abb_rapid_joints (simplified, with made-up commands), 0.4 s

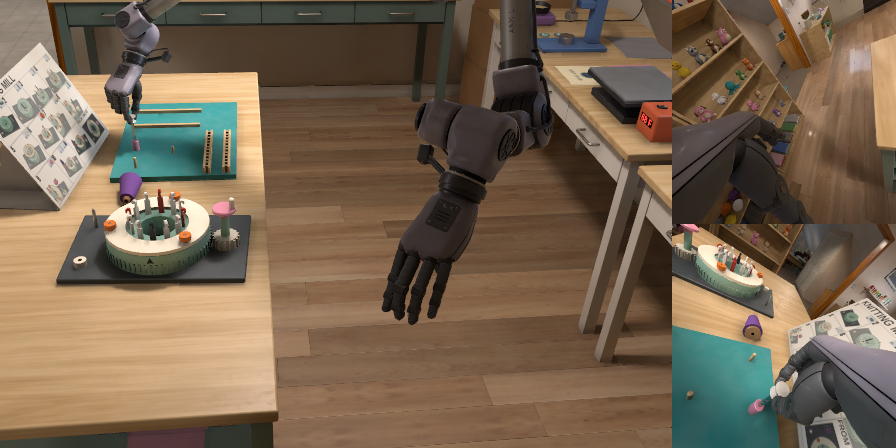R joints -17 60 48 126 -46 -88, 238 -691 114, 1 1 -100, 97 25 1, 2, tips 15 34 124, 22 59 125, 5 43 71, -11 40 63, -27 38 57. L joints 24 25 91 24 -78 0, 592 424 327, 0 0 -100, -100 0 0, 96, tips 15 12 123, 26 -105 124, 5 -106 125, -16 -106 122, -40 -102 103. Torso joints 787. Base. Camera 1295 816 947, -66 -51 -55, -62 78 3
T_ROB_R: MoveAbsJ [-17.2,60.1,48.4,125.5,-45.7,-87.6], v10, fine, tool0;
T_ROB_R: g_MoveTo 1.9;
T_ROB_R: Set_thumb [14.7,34.5,123.9];
T_ROB_R: Set_index [21.5,59.5,125.4];
T_ROB_R: Set_middle [5.0,43.2,71.2];
T_ROB_R: Set_ring [-11.4,39.9,63.1];
T_ROB_R: Set_little [-27.1,37.6,56.8];
T_ROB_L: MoveAbsJ [24.2,24.6,90.8,24.5,-78.0,0.4], v10, fine, tool0;
T_ROB_L: g_MoveTo 96.0;
T_ROB_L: Set_thumb [15.0,12.0,123.1];
T_ROB_L: Set_index [25.9,-105.4,124.4];
T_ROB_L: Set_middle [5.0,-106.2,125.3];
T_ROB_L: Set_ring [-16.1,-106.3,121.7];
T_ROB_L: Set_little [-39.7,-102.0,103.2];
Set_torso [786.9];
Set_base [0.0,0.0,0.0];

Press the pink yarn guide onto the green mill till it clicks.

T_ROB_R: MoveAbsJ [-18.5,61.1,49.6,126.6,-45.2,-87.1], v20, fine, tool0;
T_ROB_R: g_MoveTo 0.0;
T_ROB_R: Set_thumb [17.0,47.8,119.9];
T_ROB_R: Set_index [20.5,47.3,121.3];
T_ROB_R: Set_middle [5.0,43.3,66.1];
T_ROB_R: Set_ring [-11.4,41.0,60.1];
T_ROB_R: Set_little [-27.1,38.6,53.7];
T_ROB_L: Set_thumb [15.0,11.9,123.1];
